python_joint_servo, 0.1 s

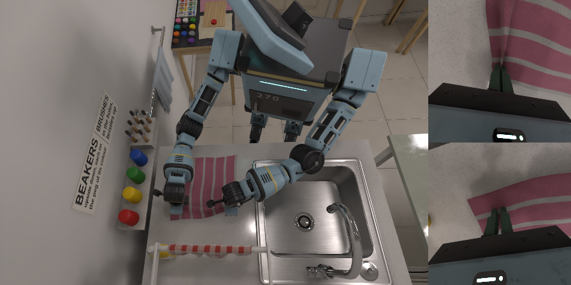R joints 69 19 -33 61 29 -104 86, 611 -296 926, 6 -14 -99, -94 -33 -1, 8. L joints 76 -13 -55 48 45 -92 -21, 543 -88 924, 4 -12 -99, -94 -34 0, 2. Torso joints 493. Base. Camera 730 33 1975, -39 -24 -89, -34 94 -11
right.servo_j([1.206, 0.324, -0.577, 1.060, 0.515, -1.810, 1.507])
right.gripper.move(0.008)
left.servo_j([1.335, -0.226, -0.955, 0.839, 0.793, -1.605, -0.369])
left.gripper.move(0.002)
torso.move(0.493)
base.move(0.000, 0.000, 0.000)

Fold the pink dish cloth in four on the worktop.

right.servo_j([1.225, 0.314, -0.580, 1.034, 0.512, -1.812, 1.501])
right.gripper.move(0.023)
left.servo_j([1.333, -0.227, -0.955, 0.832, 0.795, -1.599, -0.373])
left.gripper.move(0.003)
